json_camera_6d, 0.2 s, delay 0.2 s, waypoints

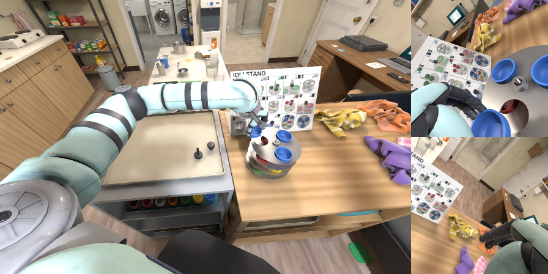R 477 -69 111, 2 67 74, 37 -70 61, 81, tips 13 -10 103, 18 89 104, 3 89 105. L 174 -27 537, 2 67 74, -76 49 -42, 49, tips 13 -7 105, 21 -69 106, 5 -70 105. Base. Head 22 45. Camera 578, -2 -67 -74
{"right": {"position": [0.477, -0.069, 0.111], "rotation": [-0.929, -0.260, 0.263, 0.369, -0.698, 0.613], "gripper": 0.081, "thumb": [0.013, -0.010, 0.103], "index": [0.018, 0.089, 0.104], "middle": [0.003, 0.089, 0.105]}, "left": {"position": [0.174, -0.027, 0.537], "rotation": [0.645, 0.560, -0.520, -0.764, 0.486, -0.424], "gripper": 0.049, "thumb": [0.013, -0.007, 0.105], "index": [0.021, -0.069, 0.106], "middle": [0.005, -0.070, 0.105]}, "base": [0.000, 0.000, 0.000], "head": [0.378, 0.782]}

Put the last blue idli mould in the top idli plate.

{"right": {"position": [0.477, -0.069, 0.111], "rotation": [-0.929, -0.260, 0.262, 0.368, -0.698, 0.614], "gripper": 0.081, "thumb": [0.013, -0.010, 0.103], "index": [0.018, 0.089, 0.104], "middle": [0.003, 0.089, 0.105]}, "left": {"position": [0.209, -0.019, 0.537], "rotation": [0.637, 0.566, -0.523, -0.770, 0.489, -0.409], "gripper": 0.034, "thumb": [0.013, -0.019, 0.103], "index": [0.019, -0.064, 0.105], "middle": [0.005, -0.063, 0.104]}, "base": [0.000, 0.000, 0.000], "head": [0.378, 0.781]}
